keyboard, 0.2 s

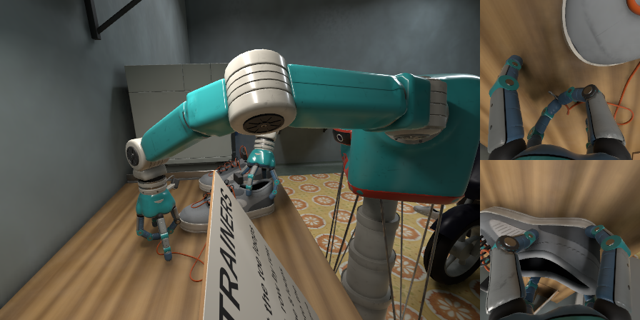R 39 302 628, -20 91 -36, 90 3 -44, 83, tips 0 -50 123, 56 0 123, 0 47 123, -56 0 123. L -201 345 478, 0 100 -2, 87 1 49, 0, tips 0 6 111, 74 0 122, 0 -6 111, -75 0 122. Base. Camera 364, -1 30 95, 100 3 0

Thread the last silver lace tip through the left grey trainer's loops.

R> x15 L> f9 w1 thumb 0 3 3 middle 0 -4 4
